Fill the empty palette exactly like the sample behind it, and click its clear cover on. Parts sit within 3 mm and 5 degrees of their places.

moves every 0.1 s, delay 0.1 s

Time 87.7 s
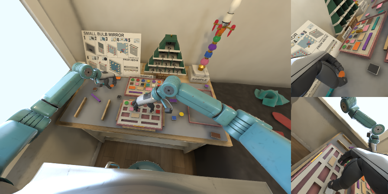C554 R503624316498600501401498514064t515507625i521587625m504586625e589584277 L446627365501600502446502416020t515474624i521439625m504438625e403583279 E504554

R570500477499502500500 L551495475498512501500
R570500477 L560497471497514501500t501489498
R570500477500501499500 L564499468497515502500
R570501477499502499500 L565500468497515502500t501488497i499508497m501504498
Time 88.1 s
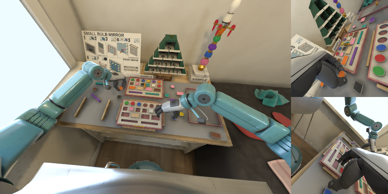C554 R533623306497600501401497516064t515507625i521587625m504586625e614579260 L466624355499600500434499425020t515474624i522440626m504438625e408585281 E504554

R570502477499502500500 L566502468497515501500t502487497i499509497
R570503477 L565503468497515501500t502486497i499510497
R570506477500502500500 L565505468498515501500
R568508478 L563508469498514502500
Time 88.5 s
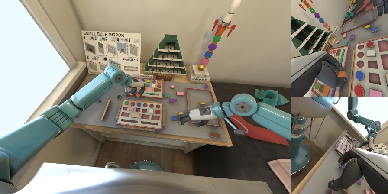C554 R562624296497600501402497518064t515507625i521587625m504586625e631563240 L494624342496600496419494442019t515473624i522440626m504438625e422588285 E504554

R559509481500501499500 L555509472498512501500
R547508485500501499500 L544508478498510501500
R530505490 L528506486499507500500
R516503494 L514503493499504500500
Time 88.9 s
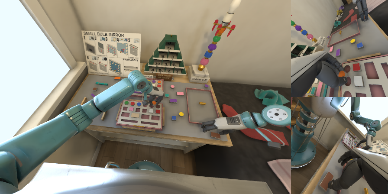C554 R587627288498600501402498521064t515507625i521587625m504586625e637547228 L517628330493600494410491457019t515473625i522440626m504438625e438590287 E504554

R506502498 L505502497
hold
R500500500
hold
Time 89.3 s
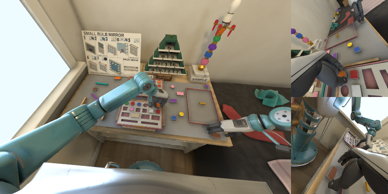C554 R592628287498600501402498521064t515507625i521587625m504586625e637545227 L521629328492600494409490461019t515473625i522440626m504438625e441590288 E504554

hold
R498505499499503500500 L500502500
R497510499499505500500 L501505500
R498512499500504500500 L501506500
R499511500 L501504501
